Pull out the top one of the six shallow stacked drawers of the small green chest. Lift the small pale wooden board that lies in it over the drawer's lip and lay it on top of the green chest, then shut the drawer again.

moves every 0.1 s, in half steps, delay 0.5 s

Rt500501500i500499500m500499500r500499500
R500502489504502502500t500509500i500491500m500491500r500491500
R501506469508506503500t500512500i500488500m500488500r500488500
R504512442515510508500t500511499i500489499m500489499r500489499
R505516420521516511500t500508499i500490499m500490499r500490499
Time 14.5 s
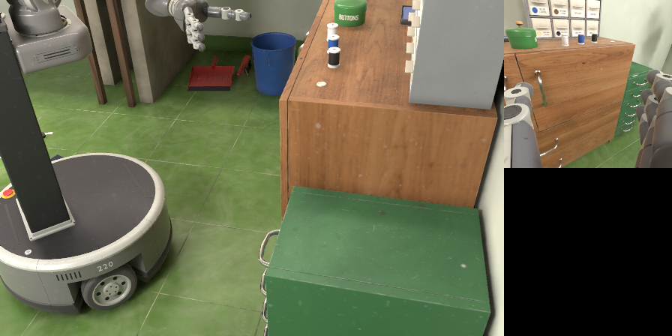C537 R473643614572507431431503428152t500408676i530590678m500590678r470590678e390545664

R505518405526518511500t500507500i500489500m500489500r500489500
R504520398529520511500t500506500i500488500m500488500r500488500
R505518397529520511500t500507500i500488500m500488500r500488500
R507518396528520510500t500507500i500488500m500488500r500488500
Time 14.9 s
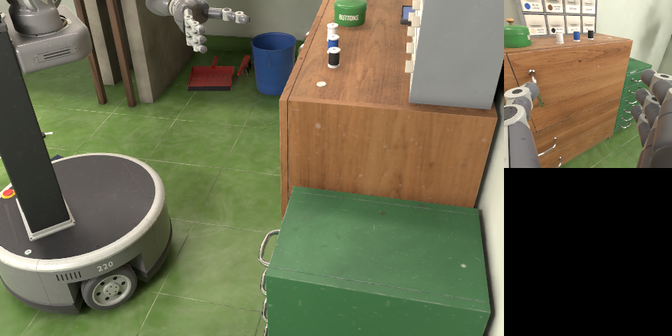C537 R473644609570511429429505430139t500417677i530580679m500580679r470580679e391543662

R507518396529522508500t500508499i500488500m500488500r500488500
R505516397529522508500t500509499i500488500m500488500r500488500
R507514396528520507500t500510499i500488500m500488500r500488500e518476413
R507516396528518504500t500510500i500488500m500488500r500488500
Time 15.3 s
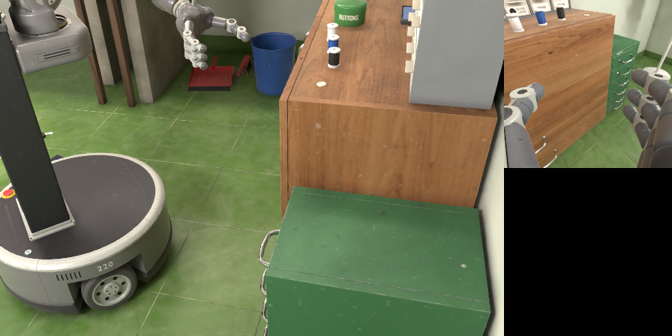C537 R474649585556534424418512444115t500426676i530564678m500564678r470564678e400534643

R507516396530518503500t500511500i500488500m500488500r500488500
R507516396528518501500t500511500i500495500m500495500r500495500
R507518396528518498500t500511500i500495500m500495500r500495500
R506520394528516498500t500512500
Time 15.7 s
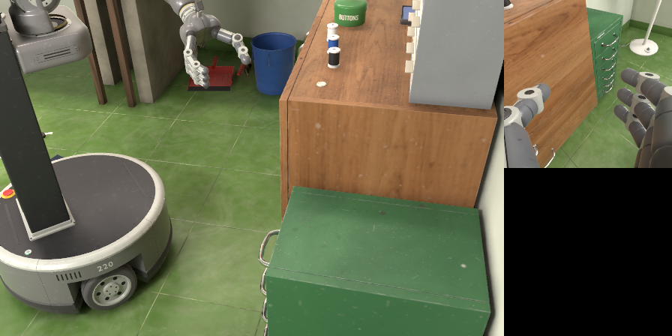C537 R475654562541552426409518462091t500436676i530550678m500550678r470550678e405528625

R506520394528514495500t500512500
R507522396529514493500t500504500i500497500m500497500r500497500
R508524397526512490500t500512498i500492499m500492499r500492499
R508526397526508487500t500502500i500499500m500499500r500499500
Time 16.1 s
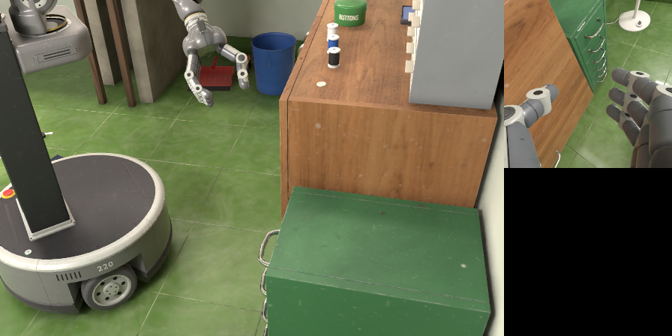C537 R476658541532566432405523478072t500446676i530541678m500541678r470541678e408527613

R505530397526506484500t500512498i500496499m500496499r500496499e528532430
R505532397526506481500t500499500i500504500m500504500r500504500e535542438
R511534400523502478500t500498500
R507538401523500478500t500496502
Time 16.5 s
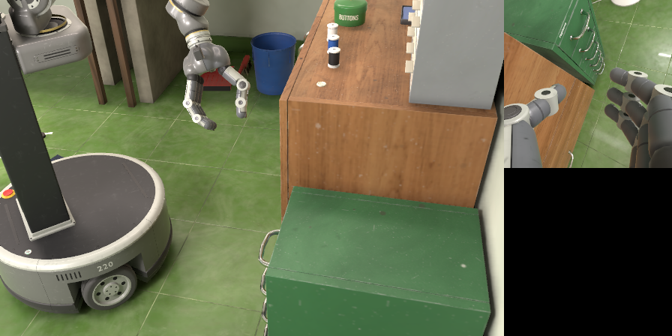C537 R478664515528579446405532497056t500457676i530536678m500536678r470536678e414530592

R507542401522498474500t500498501
R507548404522498471500
R505550408520498471500
R505550414518496472500
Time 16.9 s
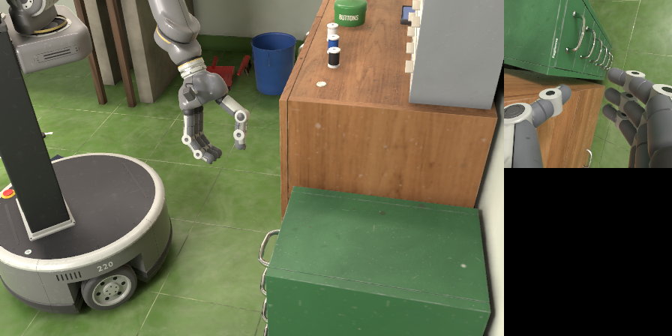C537 R479671493537584460410544508051t500462675i530536678m500536678r470536678e420539576

R504542434515496475500
R503532456509496481500
R504518477505498487500
hold
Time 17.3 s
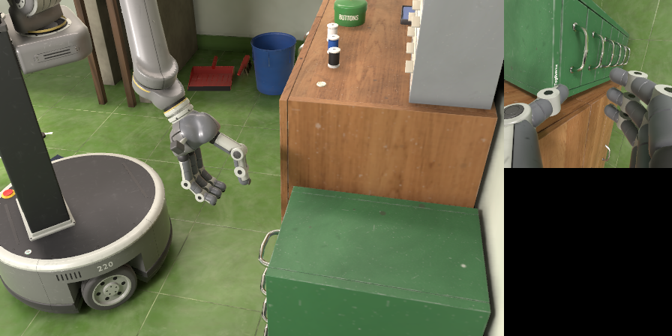C537 R481682471554580474421559516055t500460676i530538678m500538678r470538678e420553551

R501500501
hold
hold
hold
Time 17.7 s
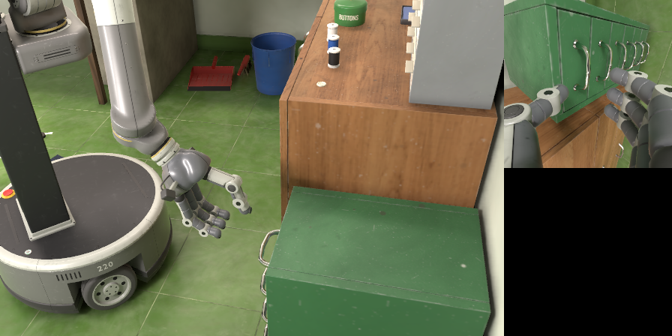C537 R481688460566573482429568519055t500460676i530538678m500538678r470538678e415564536

hold
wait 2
R510512499t500505500i500496500m500496500r500496500
R521526497t500512500i500489500m500489500r500489500
R528534495500498500500t500512500i500489500m500489500r500489500
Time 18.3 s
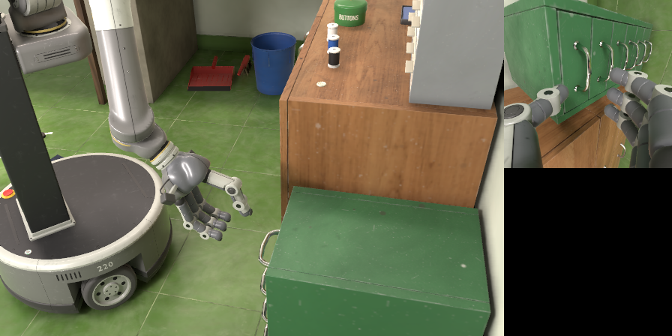C537 R481688460566573482430568520055t500460676i530538678m500538678r470538678e415564535

R530534494t500503500i500498501m500498501r500498501
R529536493t500508498i500497500m500497500r500497500
R529536493t500504500i500497500m500497500r500497500
R529534493t500508498i500496499m500496499r500496499
R528532495t500517494i500490497m500490497r500490497
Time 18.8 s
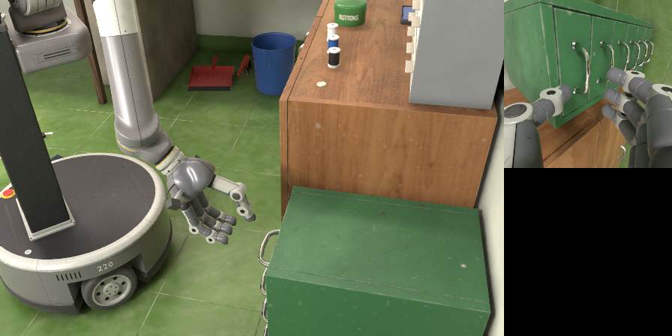C537 R485693459566573483429568519038t500468676i530530678m500530678r470530678e417570534

R526528495t500502500i500499500m500499500r500499500
R520524495t500507498i500496499m500496499r500496499
R517520495t500496504i500501502m500501502r500501502
R516516496t500496502i500498501m500498501r500498501
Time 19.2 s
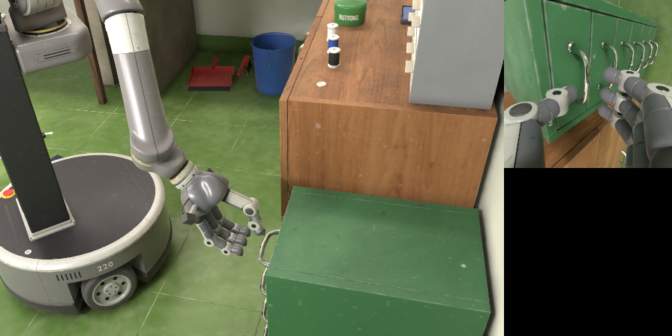C537 R492701458566573483429568519030t500474675i530527678m500527678r470527678e420579533

R510514496t500494502i500498501m500498501r500498501
R506506497t500496501i500496500m500496500r500496500
R503504500i500495500m500495500r500495500
R503502500i500495500m500495500r500495500
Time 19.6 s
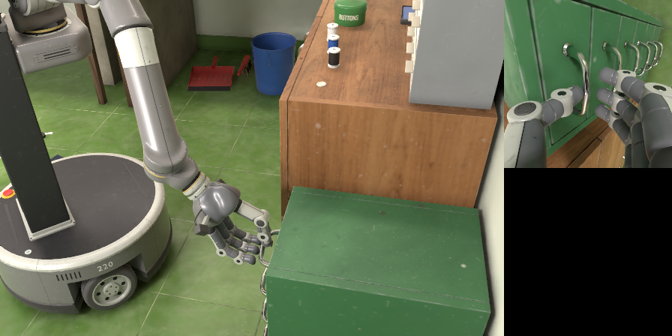C537 R497707456566573483429568519018t500481674i530522677m500522677r470522677e422587532

R504502499i500495500m500495500r500495500
Ri500495500m500495500r500495500
Ri500495500m500495500r500495500
R500500500i500495500m500495500r500495500
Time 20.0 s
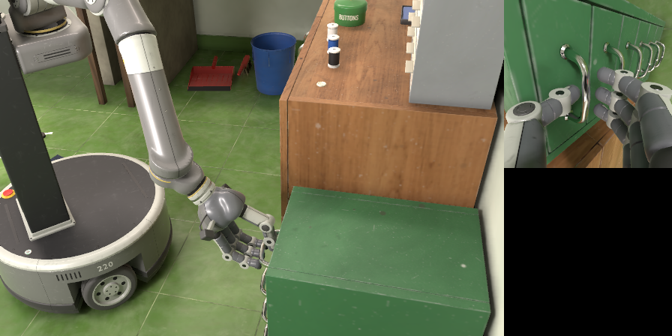C537 R499709456566573483429568519021t500476676i530520678m500520678r470520678e422589532

Ri500495500m500495500r500495500
Ri500495500m500495500r500495500
Rt500505499i500498499m500498499r500498499
Rt500514495i500494497m500494497r500494497
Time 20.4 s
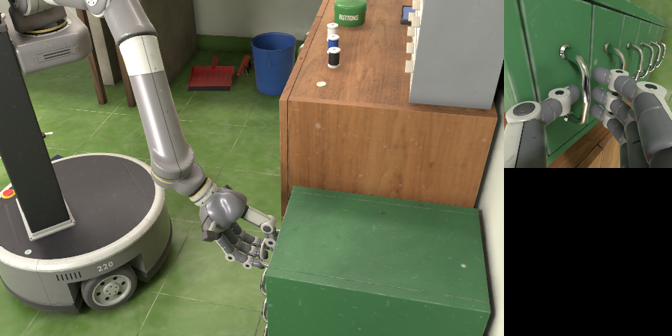C537 R499709456566573482429568519015t500476676i530513678m500513678r470513678e423590532

Rt500505500i500498500m500498500r500498500
R499498499t500503501
Rt500500503
Rt500502501
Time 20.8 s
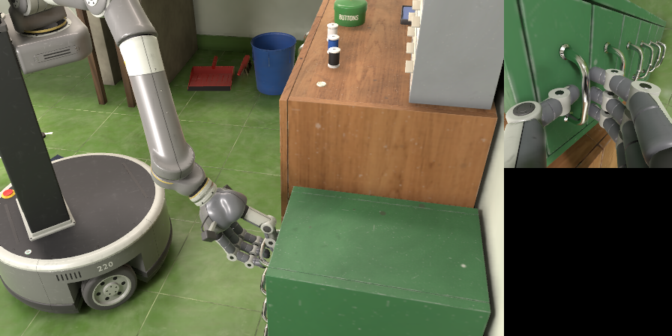C537 R499709456566573482430568519009t500476676i530508678m500508678r470508678e423590532

R500500500t500504500
Rt500505500
R496500501t500505500
R486498505t500505500
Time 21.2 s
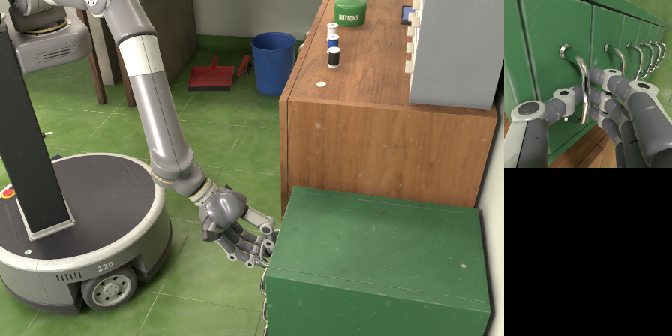C537 R499709456566573482430568519000t500483676i530506678m500506678r470506678e422590532

R479496506t500503499i500499500r500499500
R471496507t500513493i500494497m500493497r500494497
R460498510500498503500t500525487i500489495m500488495r500489495e486476491
R441500513t500534481i500486493m500486493r500486493
R423498520501500501500i500489495m500488494
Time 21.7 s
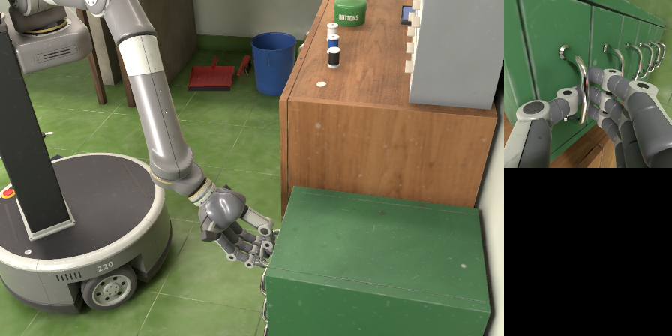C537 R498709456566573482430569519000t500485677i530506678m500507678r470506678e422589532

R411496522501500504500t500526486i500487494m500487494r500487494
R409492522i500491496r500492496
R407492523501500504500
R406492522t500520489
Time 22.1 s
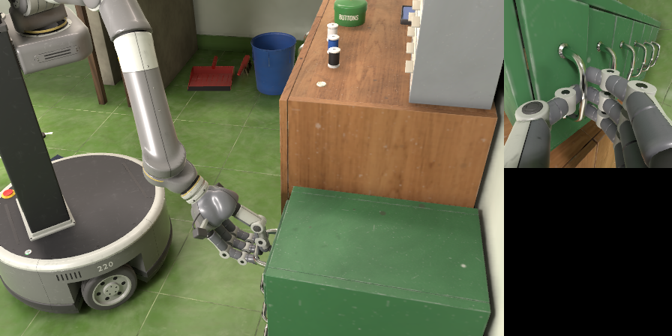C537 R491709458565574483429568518000t500488676i530503676m500503677r470503677e420584531

R407492523501498504500
R407492523
R407490523501500504500t500520488i500490495m500479490r500491496
R407490523501500504500
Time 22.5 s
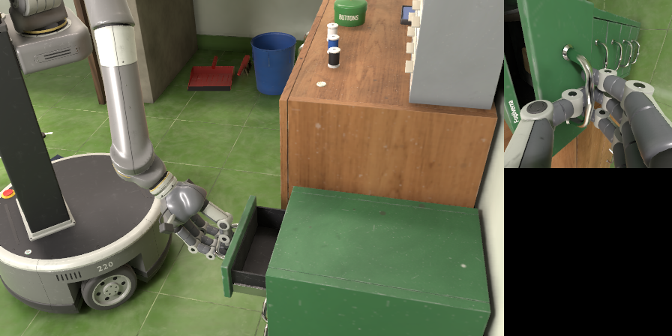C537 R472709463563576483427565519000t500495672i530500675m500511680r470500675e416576530

R407490523501498504500
R407490523503500503500
R413490524503500503500e467476487
R427490518501498504500m500478490
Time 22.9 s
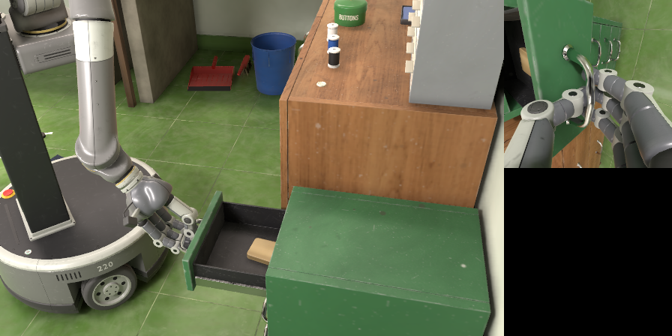C537 R452709468561577483425563520000t500495673i530500676m500511680r470500676e411569528

R450490514
R470490509
hold
hold
